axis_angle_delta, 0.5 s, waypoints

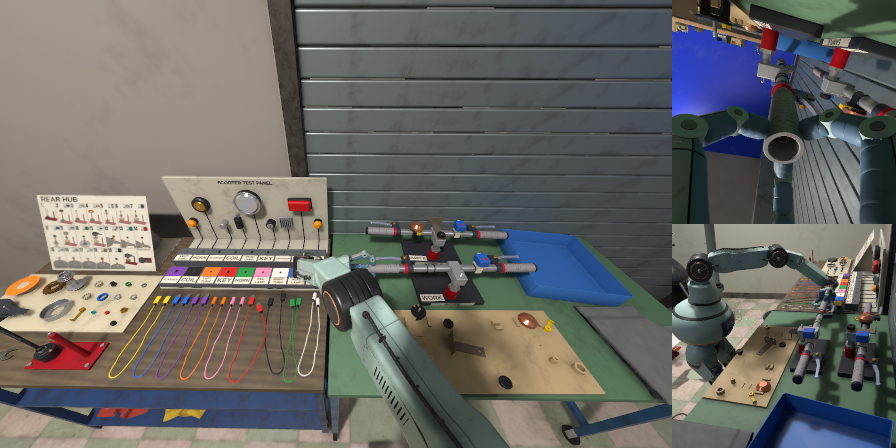R 559 56 114, -1 -100 -6, 96 -3 28, 26, tips 0 -21 131, 17 12 131, -19 10 130. Base. Camera 58 210 739, 77 -2 -64, -3 -100 0

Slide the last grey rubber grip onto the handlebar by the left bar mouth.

position: 0.1 -1.0 0.0; rotation: 0.02 1.00 0.06 45.6; gripper: 1.1; thumb: 0.0 1.3 -0.7; index: -1.6 -1.4 -1.4; middle: 1.9 -0.9 -1.2
base: 0.0 0.0 0.0
